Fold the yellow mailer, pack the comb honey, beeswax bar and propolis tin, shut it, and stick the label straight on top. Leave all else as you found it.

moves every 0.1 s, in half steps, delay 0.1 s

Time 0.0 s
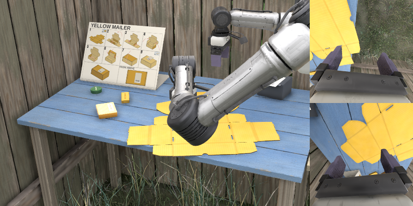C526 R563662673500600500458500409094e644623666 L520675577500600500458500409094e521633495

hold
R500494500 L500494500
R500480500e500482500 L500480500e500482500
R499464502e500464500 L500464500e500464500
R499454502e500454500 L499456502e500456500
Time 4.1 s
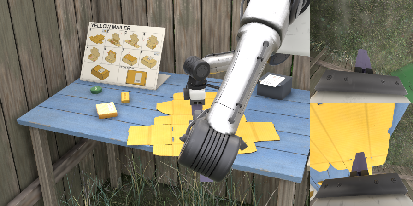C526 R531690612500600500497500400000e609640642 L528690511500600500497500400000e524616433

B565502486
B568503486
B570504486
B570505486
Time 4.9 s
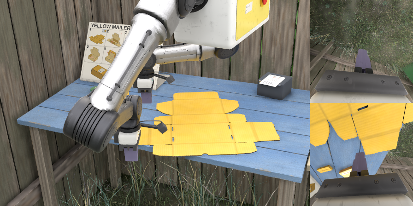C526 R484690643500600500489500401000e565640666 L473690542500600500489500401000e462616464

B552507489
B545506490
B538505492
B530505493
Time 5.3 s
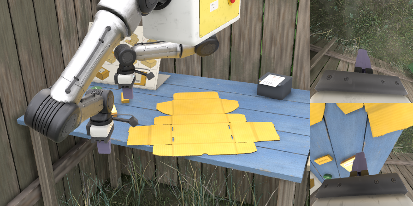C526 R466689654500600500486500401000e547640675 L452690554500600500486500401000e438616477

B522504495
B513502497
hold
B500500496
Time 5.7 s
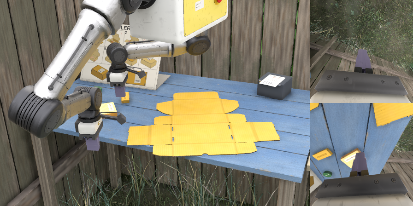C526 R460689659500600500484500401000e539640680 L444690558500600500484500401000e427616483

B499500489
B499500481
B500500473
B501500466
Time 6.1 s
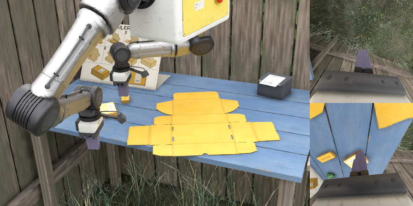C526 R465690661500600500479500402000e544640678 L444690562500600500479500402000e422616488

B501500460
B500500454
B500500448
B500500442
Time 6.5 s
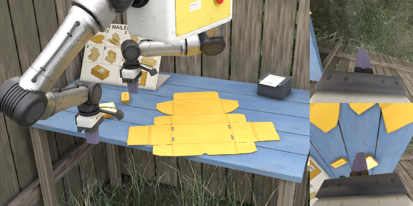C526 R474689667500600500468500405000e554640676 L442690571500600500468500405000e414616498

B500500437
B500500432
B500500428
B500500424
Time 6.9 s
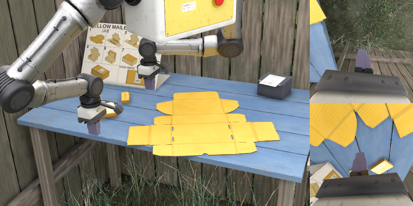C526 R495689675500600500448500415000e576640664 L442690588500600500448500415000e397616525

B500500421
B500500419
B500500418
B500500417
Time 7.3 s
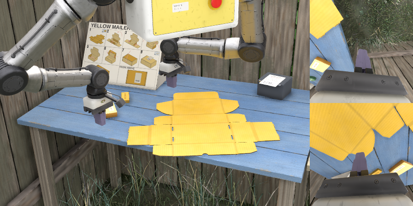C526 R516689678500600500431500428000e590640653 L446690604500600500431500428000e390616548

B500500416
B500500416
B500500417
B500500418
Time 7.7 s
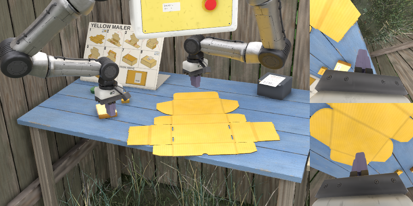C526 R541689675500600500415500447000e607640633 L454690622500600500415500447000e386616582

B500500420
B500500423
B500500426
B500500430
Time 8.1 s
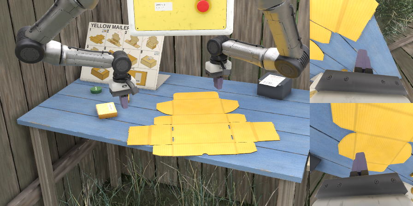C526 R563689668500600500405500469000e617640610 L466690636500600500405500469000e391616614

B500500435
B500500439
B500500445
B500500451
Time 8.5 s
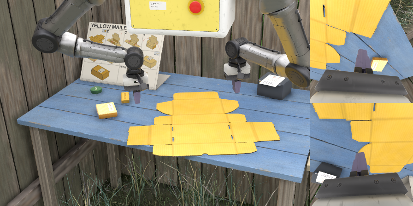C526 R581689656500600500401500490000e621640586 L480690646500600500400500490000e403616644

B500500457
B500500463
B500500470
B500500477
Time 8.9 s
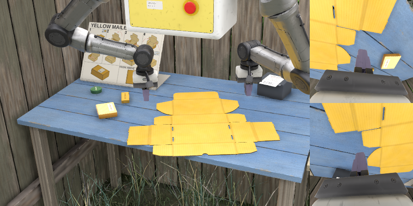C526 R588690650500600500400500500000e622640576 L487690650500600500400500501000e409616655

B500500485
B500500492
hold
hold
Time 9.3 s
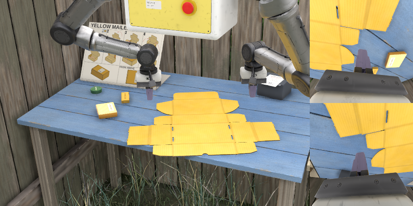C526 R591690647500600500400500504000e621640571 L490690651500600500400500505000e413616660

hold
R499532502 L498532499500498500500
R496566505500498500500 L497566498
R495580504500496500500 L494578495500498500500
R494578505 L495576496500498500500
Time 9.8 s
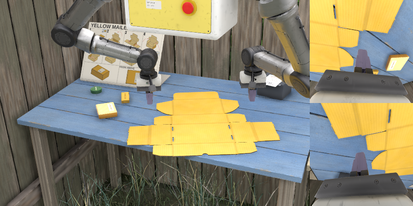C526 R591697647500600500400500504000e619641571 L489697651500600500400500503000e415619658

R496578505 L498576499
R499572502 L498572499501498498500
R500548500 L498548499
R500522500500498500500 L500522500500500500500
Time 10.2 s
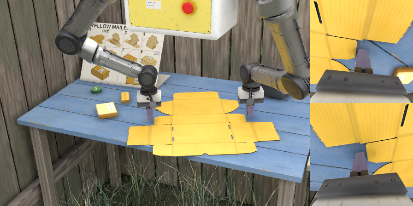C526 R590713648500600500400500503000e614643574 L489713650500600500400500502000e419625654

R500508500 L500508503e505502506
R502506501 L502506501e505500506
R500506500 L500504500
hold
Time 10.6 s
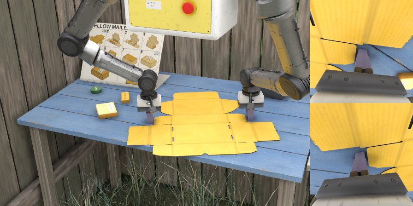C526 R590716648500600500400500502000e613643574 L489716650500600500400500502000e420626654

hold
R493504500 L504502501
R487502500 L510502500
R482500501 L516500499
R482500501 L516500499
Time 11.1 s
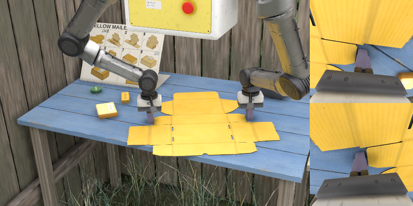C526 R590716648501600500400501502000e612644574 L489716650500600500400500502000e421626654

R490496500 L510496500
R493490500 L510490500
R490482500 L510482500
R488476499 L512476501
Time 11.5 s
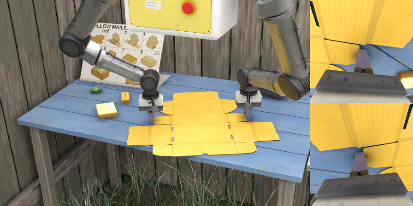C526 R588715648501600500400501502000e612644574 L490716650499600500400499502000e421627654

R486472499 L514470501
R483468499 L517466501
R480472500 L520470500
R483482499 L517480501
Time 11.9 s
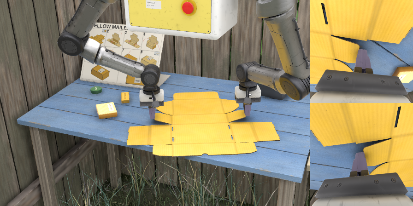C526 R587709648501600500400501502000e613643574 L492709650499600500400499502000e420625655

R498508499 L503506500
R514534501 L486532499
R516544499 L483542499
R510538500 L488538499
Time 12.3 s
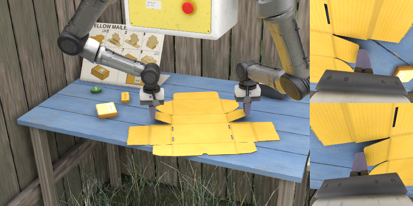C526 R587711648501600500400501502000e613643574 L491711650499600500400499502000e420625655

R506522499 L493524500
R502508501 L499510502
R494502501 L507502500
R489498502 L513498500
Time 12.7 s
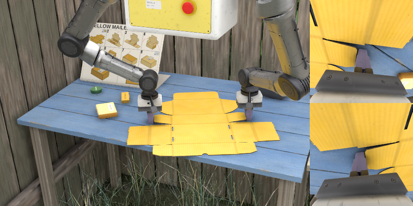C526 R589716648500600500400500502000e612644574 L490716650500600500400500502000e420627653

R488486499 L513486500
R489476502 L513474502e500494513
R496482509500502500500 L514480518
R501494521500504500500 L515492536501504498500
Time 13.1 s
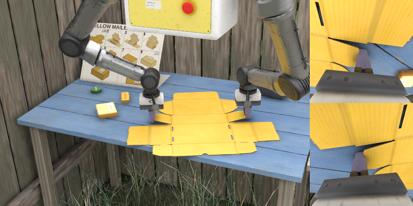C526 R587713648500600500400500502000e612644574 L491714650499600500400499502000e421626654

R506498532500506503500 L517498553500508500500
R508500536500508503500 L520500563500508500500
R511500541500508500500 L524500571500508497500
R512500544500508500500 L524498574500508497500
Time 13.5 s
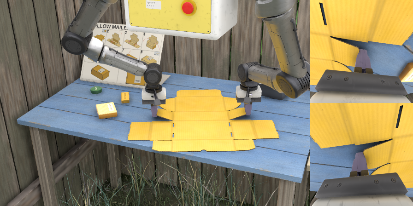C526 R589713654500600500400500507000e611643579 L494713660499600500400499506000e424626659

R511500546502510501500 L524498578501510498500
R512500544502510501500 L525498577500510500500e532494537
R510500540500508500500 L524500571500508500500e531494536
R510498540500508500500 L523500565501508498500
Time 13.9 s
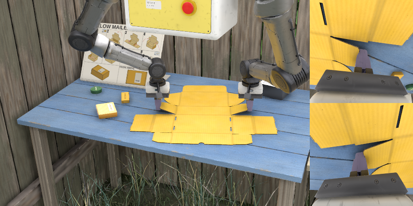C526 R593713663500600500401500513000e609642587 L498713675499600500401499513000e429625666

R506500535500506500500 L520498556500506497500
R502498527500506503500 L517496543498506499500
R491482516 L520482523
R478466509500500500500e505496504 L526466505
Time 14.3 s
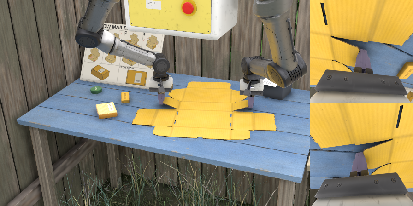C526 R595712670500600500402500519000e607640593 L502712687500600500402500519000e434624671

R468462506 L534460495501500498500
R461466508 L538466493
R451476508 L546476492
R444486508 L554486491
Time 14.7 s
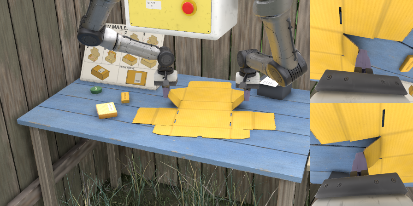C526 R590705672501600500402501519000e607640594 L508705688500600500402500519000e436623673

R441494508 L556494490
R446500509 L557498488
R446510509 L556508490
R446520509 L556518490e554518501
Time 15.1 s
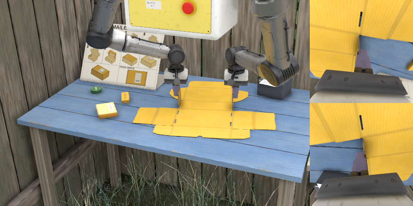C526 R578703674500600500402500519000e601641597 L519703685500600500402500519000e444627673

R448530508 L550530490
R457538507 L540538493
R472540504 L528540493
R483530502 L515530496
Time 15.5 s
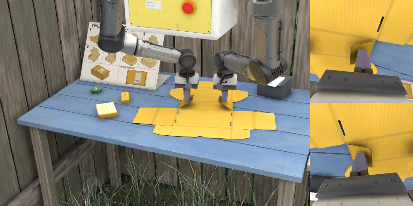C526 R567710676500600500402500519000e591641602 L531710683500600500402500519000e457632671

R494486501 L506488499
R503438500 L497440500
R524412498 L480410507
R540410490e556498480 L459410504e441462525
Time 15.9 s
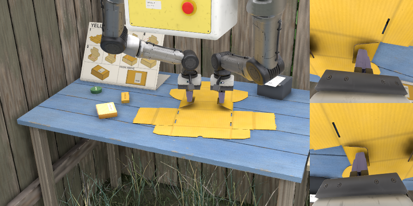C526 R566704676500600500402500519000e594641600 L531704683500600500402500519000e453630673

R549438459e563504457 L440438480
R552472429 L428472450
R550494408 L420494430
R550498408 L423500429
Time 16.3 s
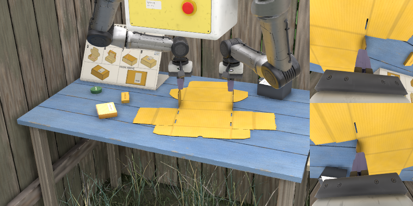C526 R575693668500600500402500519000e604642592 L520693679500600501402500519000e441625674

R545506411 L431508432
R535518408 L437518427
R524530405 L443530419e458496466
R517536408 L450536420e468502466
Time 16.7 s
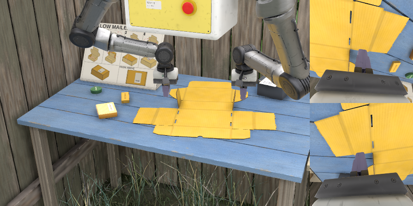C526 R584695648500600500402500519000e613644572 L505695664500600500402500519000e427623667

R515540411 L456538422e473506462
R513542410 L458542420
R513542410 L456544419
R513540417 L461540425
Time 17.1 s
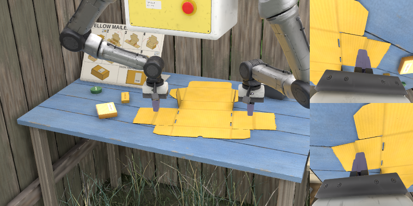C526 R587704626500600500402500519000e618641550 L493704644500600500402500519000e419624656

R506524449 L478524453
R502508484 L494506485
L499498504
hold
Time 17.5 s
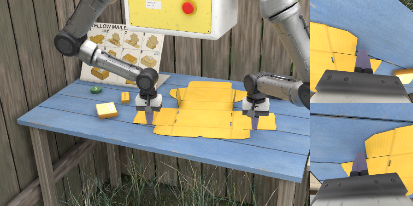C526 R588708617500600500402500519000e619640544 L489708636500600500402500519000e418625653

R500504497 L501506498
R501526498 L501528498
R503546500 L501546498
R501540498 L500538497
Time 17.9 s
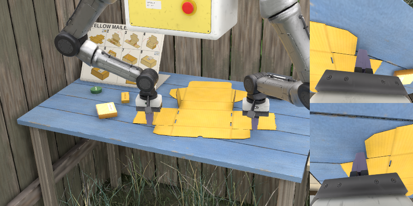C526 R589711617500600500402500519000e618640545 L489711636500600500402500519000e419626652

R498522499 L501520498
R493508502 L506508499
R490502503 L510502500
R486500502 L514500498e511506506
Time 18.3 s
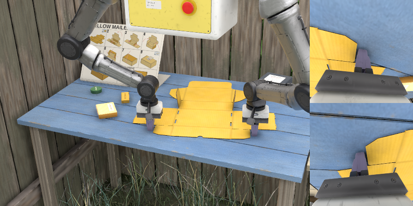C526 R588716617500600500402500519000e616641546 L489716636500600500402500519000e421628651

R486500502 L514500498
R490496503 L508496499
R490490503 L508490499
R490482503 L508482499
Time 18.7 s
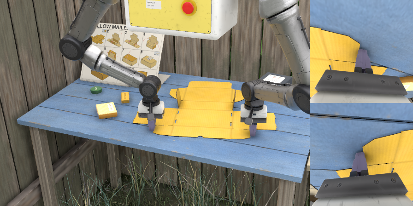C526 R587716617501600500402501519000e616642546 L491716635499600500402499519000e422629651

R489476502 L511476498
R486470502 L514470498
R483468502 L517466498
R480472503 L520470497
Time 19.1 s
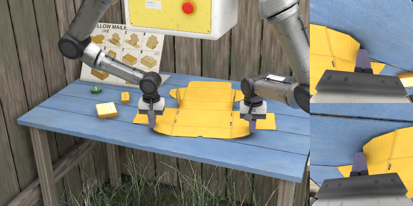C526 R586711617501600500402501519000e616642545 L491712635499600500402499519000e421628652

R483482502 L517482498
R498508499e506498502 L502508501
R515534496 L486532502
R515544496 L483542502
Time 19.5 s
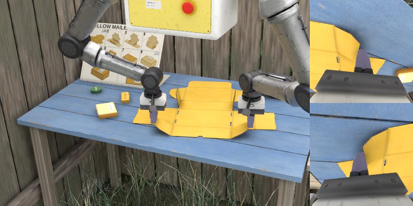C526 R586709617501600500402501519000e617641546 L492710635499600500402499519000e421628652

R511538498 L489538502
R506522499 L493524502
R502508501 L499510502
R494502501 L506502499
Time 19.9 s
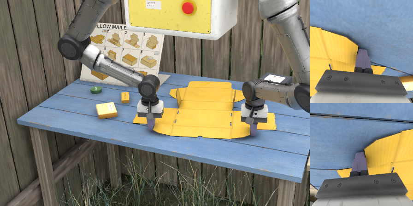C526 R588716617500600500402500519000e617642546 L490716636500600500402500519000e421629651

R489498502 L512496497
R489486502 L512486497e507500508
R486472502 L514472498
R482464504 L520464497
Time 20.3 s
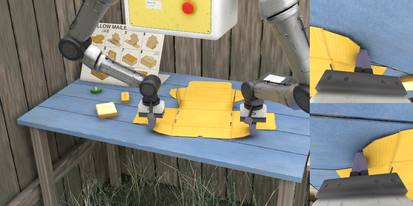C526 R586714617501600500402501519000e616642546 L491714635500600500402500519000e422628652

R475460503 L526460495
R468462506 L532460494
R460466507 L540464493
R451476508 L549476492
